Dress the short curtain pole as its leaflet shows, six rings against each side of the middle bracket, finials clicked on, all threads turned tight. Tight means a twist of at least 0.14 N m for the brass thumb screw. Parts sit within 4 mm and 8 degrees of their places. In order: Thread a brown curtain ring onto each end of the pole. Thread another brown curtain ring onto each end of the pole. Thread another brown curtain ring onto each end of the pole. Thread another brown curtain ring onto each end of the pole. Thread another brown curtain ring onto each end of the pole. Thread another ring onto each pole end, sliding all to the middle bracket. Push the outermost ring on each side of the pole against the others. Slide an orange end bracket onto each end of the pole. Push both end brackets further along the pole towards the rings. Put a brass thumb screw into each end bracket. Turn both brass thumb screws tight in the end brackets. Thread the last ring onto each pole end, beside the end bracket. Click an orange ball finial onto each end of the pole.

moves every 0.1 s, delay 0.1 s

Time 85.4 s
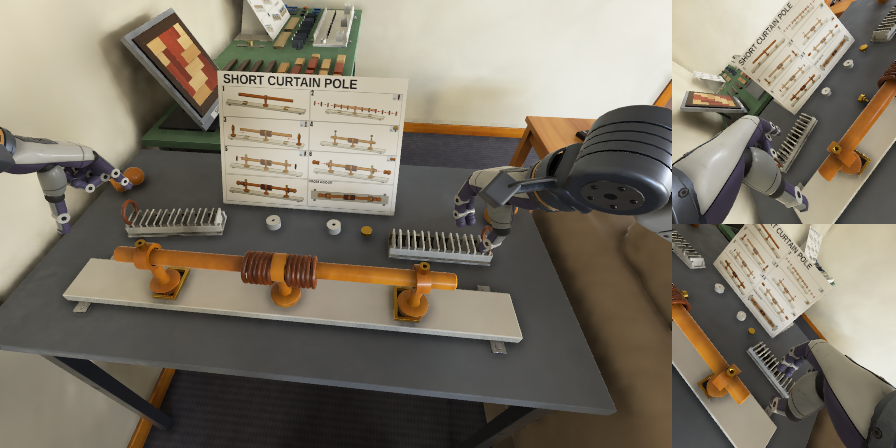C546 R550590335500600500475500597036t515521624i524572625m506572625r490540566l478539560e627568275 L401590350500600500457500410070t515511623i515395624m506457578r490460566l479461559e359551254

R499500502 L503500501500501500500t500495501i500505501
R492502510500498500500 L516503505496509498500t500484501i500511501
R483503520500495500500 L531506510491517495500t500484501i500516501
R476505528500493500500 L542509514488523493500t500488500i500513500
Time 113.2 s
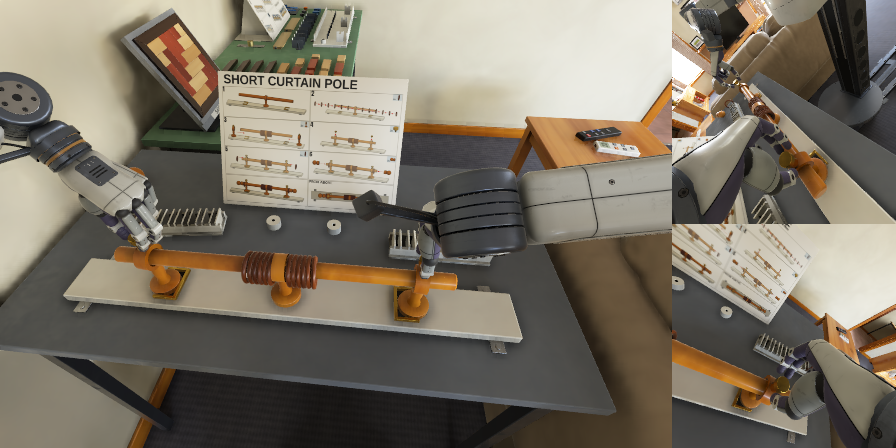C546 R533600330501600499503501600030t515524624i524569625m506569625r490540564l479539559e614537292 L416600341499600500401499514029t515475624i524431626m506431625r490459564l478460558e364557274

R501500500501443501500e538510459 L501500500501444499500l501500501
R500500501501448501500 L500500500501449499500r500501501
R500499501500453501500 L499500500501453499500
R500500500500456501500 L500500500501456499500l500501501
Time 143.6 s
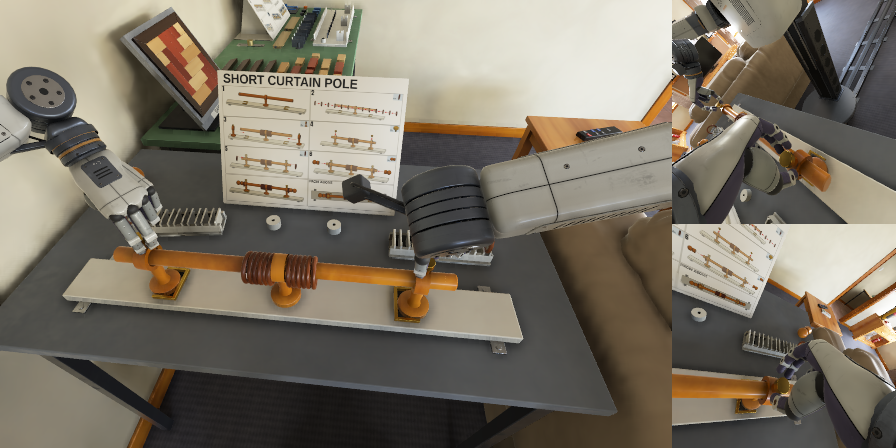C546 R533601330500600499541501591030t515524624i524569625m506569625r490541563l478540558e600527300 L416601341500600500414500552030t515476625i523431626m507430626r490460565l479461558e370559285

R501499499500437501500r500500502 L500499499500437500500
R501499500500443501500r500500502l501499501e540504459 L500499500501443499500
R500499501501460501500 L500500500501460499500
R500499501501480501500t500503500i500497500m500498500r500499501 L500500500501480499500t500495500i500504500m500504500
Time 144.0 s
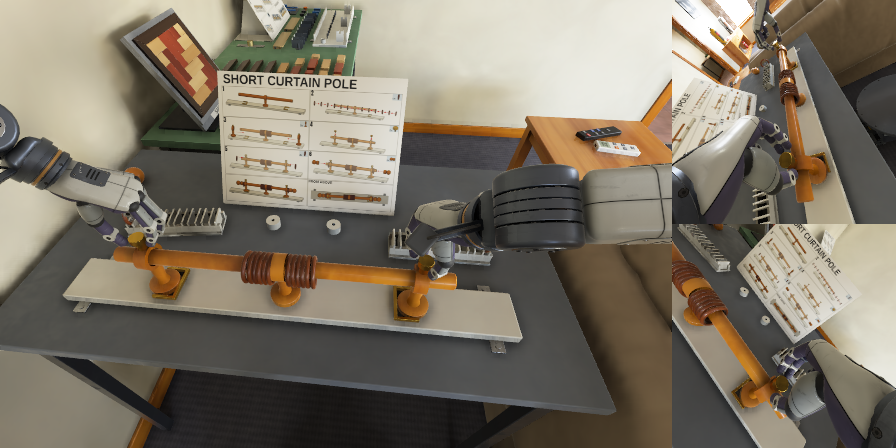C546 R533601330501600499463501593030t515524624i524569625m506569625r490541565l479539559e618530285 L416600341499600500403499475030t515476625i523431626m507430626r490460566l479461559e361555266

Rt500506500i500494500m500495500 Lt500494500i500506500m500506500
Rt501507499i499497499m500497499r500500499l500500499 Lt500494500i500506500
Rt500503500i500495500m500496500r500500501l500500501 Lt500494500i500506500m500506500
Rt500498500i500496500m500496500l500500501 Lt500497499i500502499m500502499
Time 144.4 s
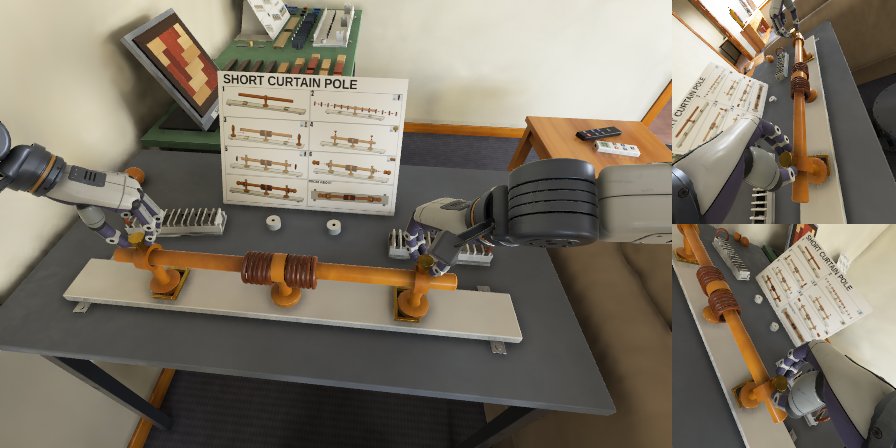C546 R533601330500600500455500589022t515528624i523565625m506565624r490540565l479539559e621530282 L416600341500600500406500466021t515471625i523436626m507435626r490460566l479461559e360554261

Ri500499500m500497501r500500501 Lt501488496i499505498m499506497r500499498l500499499
Ri500502500m500496501 Lt502479492i499509496m499509495r500500497l500500497
Rt500506499i500497499m500500499r500500499l500500499 Lt502475491i498511496m499511495l501500497
Rt501512498i499494499m500497498r500500497l500500497 Lt502477491r500500497l501499497
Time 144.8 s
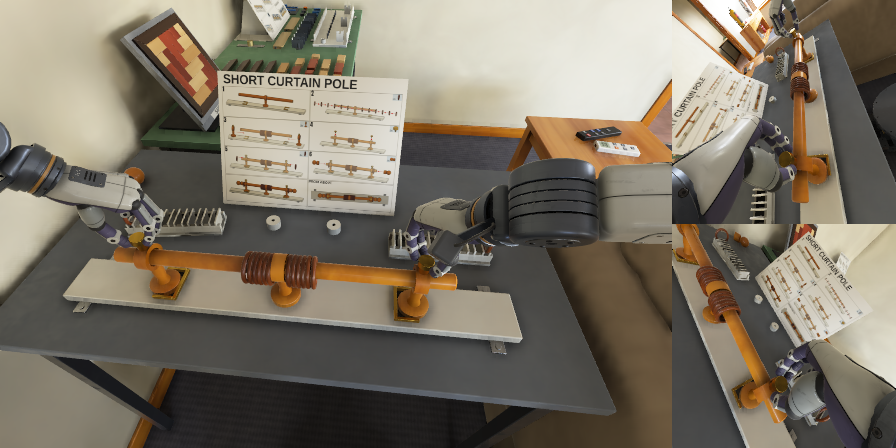C546 R533601330500600500455500589022t515526624i524564625m506561626r490540566l479539560e621530282 L416601341500600500406500466017t515469624i524438625m506437625r490460564l479461557e360554261

Rl501500497 Lt502477492m500512496r500500497l501499498
Rt501511497i499494498m500495498r500500497 Lr500500497l500500498
Rt501513496i499492497m500494497r500500497l501501497 Lm500512495r500500497l500500498
Rt501515495i499491497r500500497
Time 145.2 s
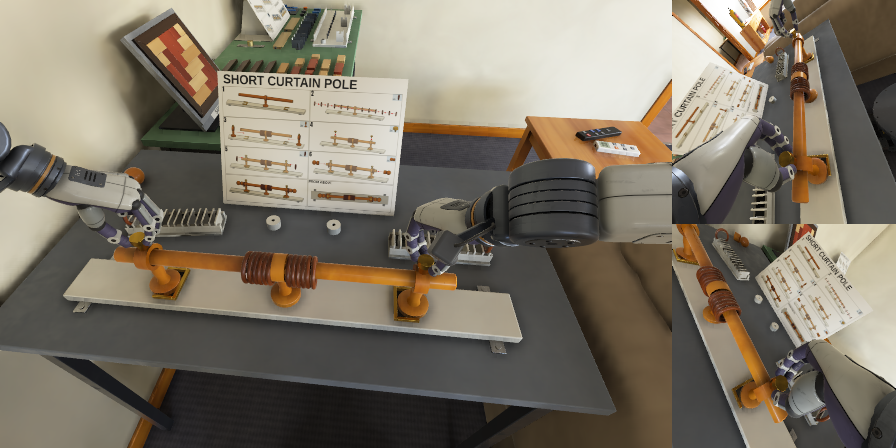C546 R533601330500600500455500589018t515529624i524562625m506562624r490540563l479539557e621530282 L416601341500600500406500466017t515469624i523438625m506437625r490460561l479460554e360554261

Rt502516495i499491497m500493497r500500497 Lr500499497l500499498
Rm500493498r500500497l500500498
Rt502516495i498490497l500500498
R500500500500503500500t502517495r500501497l500500498 L500500500500503500500t501477492r499499498l500499499
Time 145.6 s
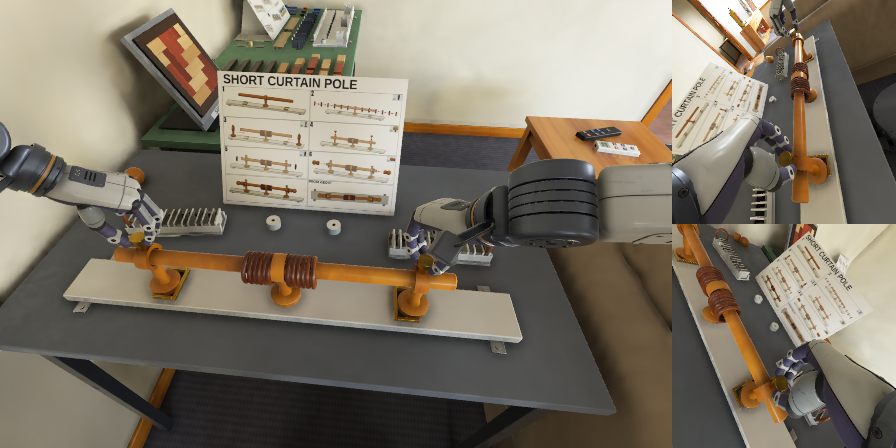C546 R533601330500600500455500589017t515529624i524562625m506561624r490540559l479540554e621530282 L416601341500600500406500466017t515469624i523438625m506437625r490459558l479460552e360554261

R500500500500509500500t502518495m500492497l500501498e494496505 L500500500500509500500
R499500500500515500500 L500500500500515500500
R500500500500518500500t502519494i498490497r499501499 L500500501500518500500r500498499
R500500500500519500500i498489497l500501499 L500500501500519500500
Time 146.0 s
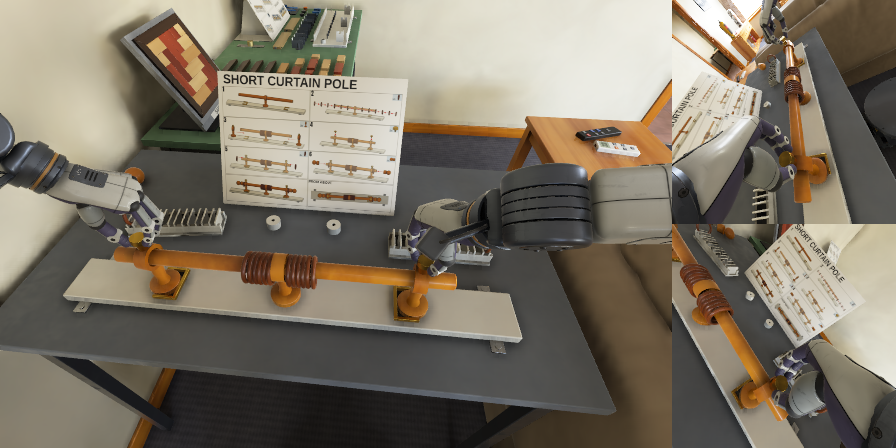C546 R533600330500600500467500594017t514529624i524562625m507561625r490541557l479541552e619529283 L416601341500600501402500478017t516469624i523438625m506437625r490458556l478459551e361555264

R500500500500520500500t504520493r499501499 L500500500500520500500
R500500500500520500500m499491496r500501499 L500500500500520500500
R500500500500519500500t507522493i498489496m499490496r500502499 L500500500500519500500t497478491i499512496m500510495
R500500500500516499500m499489495e484494513 L500499500500517500500
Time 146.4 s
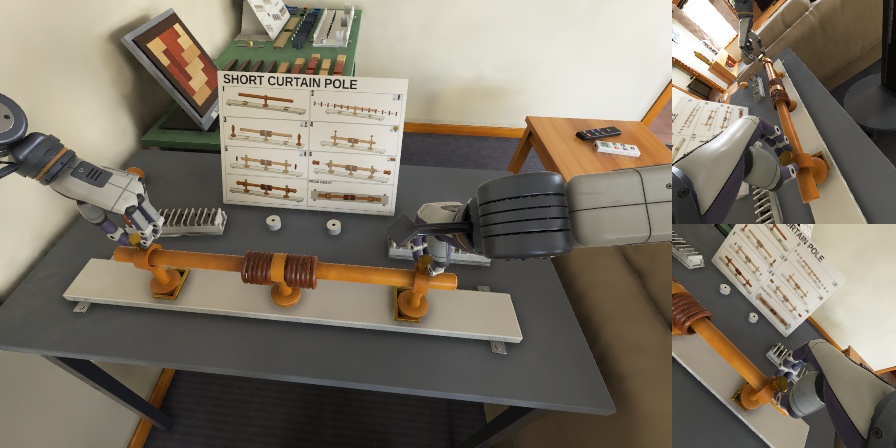C546 R533600330499600500495500600016t511530623i524560625m507561625r490542556l478542551e614528289 L416601341500600501400500507016t519469624i523437625m506438625r490457556l478459551e363557271

R501500500500510499500t509522492 Lt495478492
Rt510522492 L501499499499504500500
L501499499t493478492
Rt511522492i497490496
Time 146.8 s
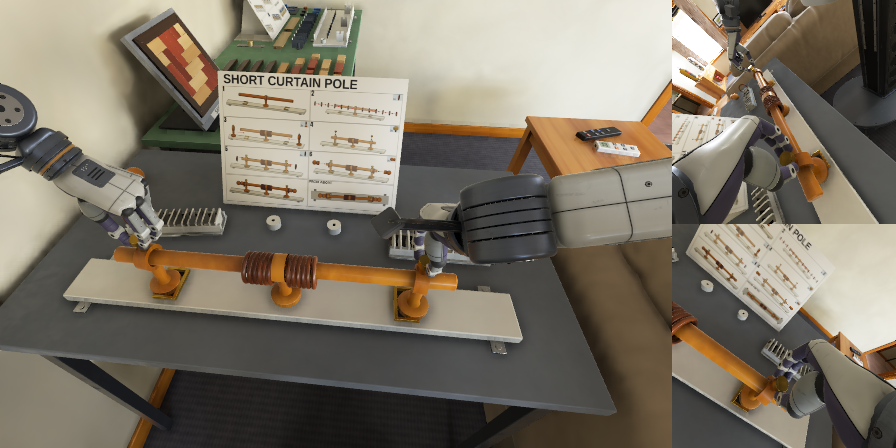C546 R533601330500600500503500600016t510530623i525560625m507561625r490543556l478542551e611527291 L417601341500600500401500515016t519469624i524438625m506438625r490457556l478459551e364557273

Lt495481493i498509497m500508496
R500500500500503500500t512523492 Lt497492498i499504499m500503499
R500500500500507500500 Lt500501500i500499500m500499500
R500500500500510500500 Lt500503500i500497500m500497500
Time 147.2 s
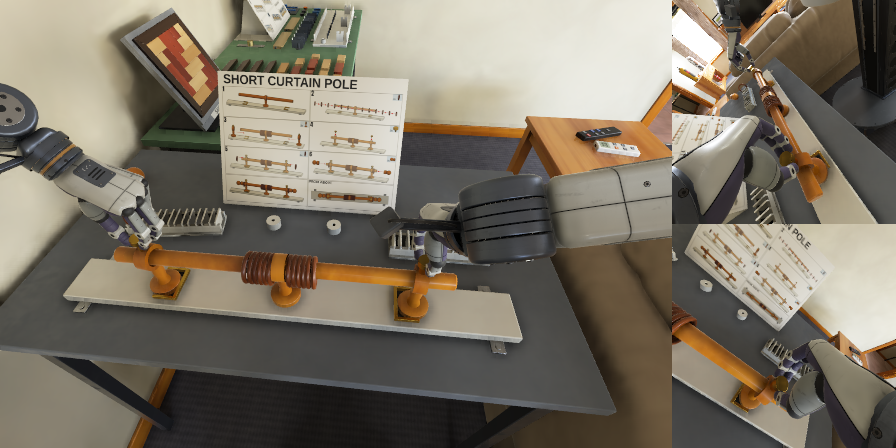C546 R533601330500600500505500600016t511530623i524560625m507561625r490543556l478542551e611527291 L417601341500600500401500515017t519469624i524437625m506438625r490457556l478459551e364558273

R500500500500510500500t513523492i497489496 Lt500504500i500495500m500495500
R500500500500507500500 Lt498507500i500492500m500492500r500502504l500501502
Lt497506500i500494500r500501503l501502505
Lt497504500r500502507
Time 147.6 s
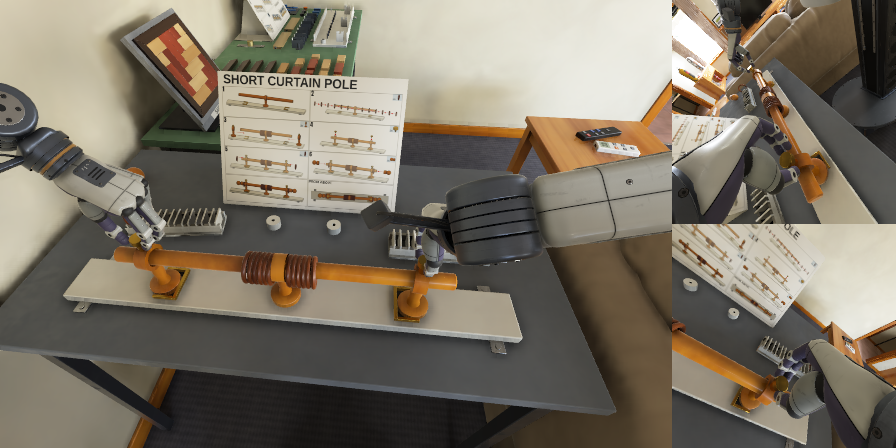C546 R533601330500600500515500599016t511530623i524560625m507561625r490543556l478542551e608527294 L417600341500600500401500516032t518476624i524430625m506430625r490458559l478460553e364558274

Lt497501500l500501503
Rt514523492 Lr500500504l500500502
Rt509514496i498493497m499494497 Lr500500502l500500502
Rt502502500i500499500m500499500 Lr500500502
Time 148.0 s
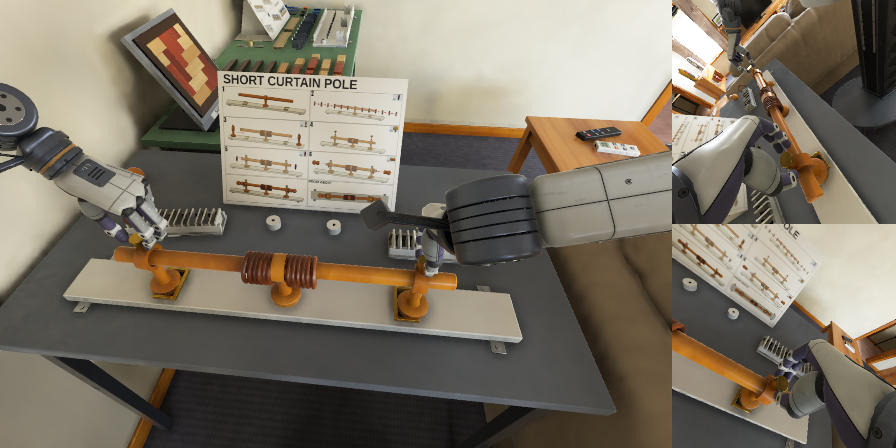C546 R533601330500600500515500599016t512530623i524560625m507561625r490543556l478542551e608527294 L417600341500600500401500516034t515478624i524429625m506428625r490459564l478461557e364558274

Rt500498500i500502500m500502500 Ll500500502
Rt500496500i500504500m500504500 Lr500500502
Rt501493500i500509500m500508500r500499501l500499501
Rt503493500i500510500m500508500r500499502 Lr500501501l501500501
Rt503496500i500506500r500498506l501498505
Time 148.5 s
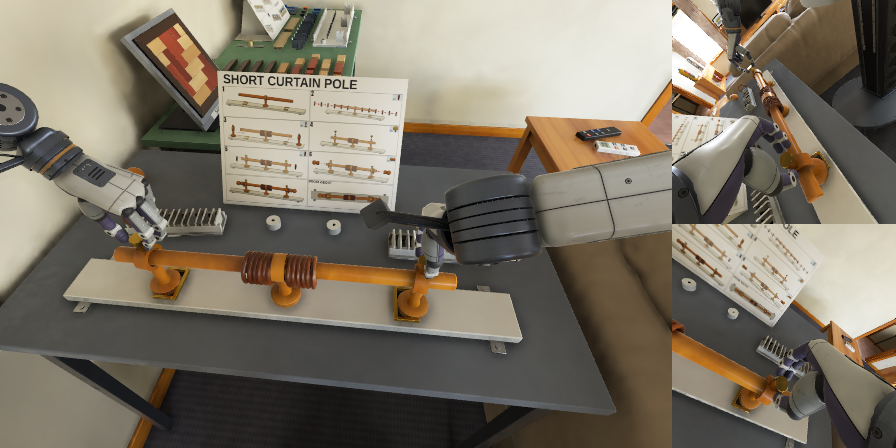C546 R533601330500600500516500599025t511525624i524565625m506566625r490543556l478541551e608527294 L417600341500600500401500516034t515478624i524429625m506428625r490459566l478461559e364558274

Rt503499500r500499504l501499504
Rr500497504l501498504
Rr500499505l500499504
Rl500500504
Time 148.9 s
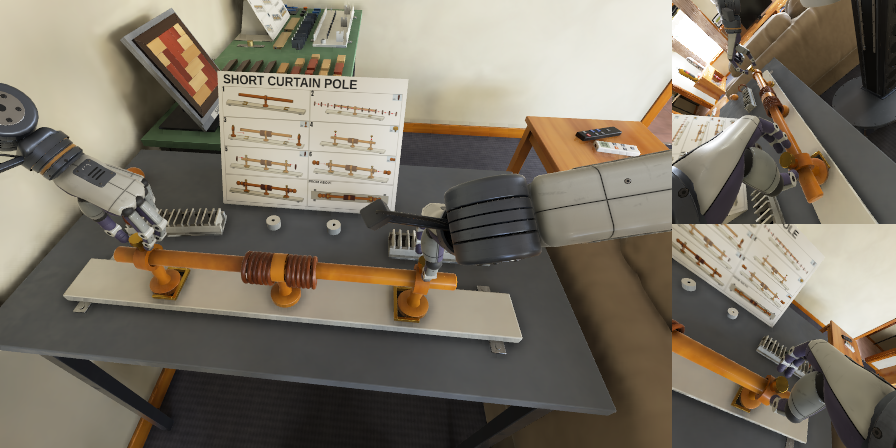C546 R533601330500600500516500599035t515521624i524571625m506571625r490541561l479539556e608527294 L417600341500600500401500516034t515478624i524429625m506428625r490460566l479461560e364558274

hold
hold
R500486501500499500500r500500501 L500493500
R501474501500497500500 L500485500
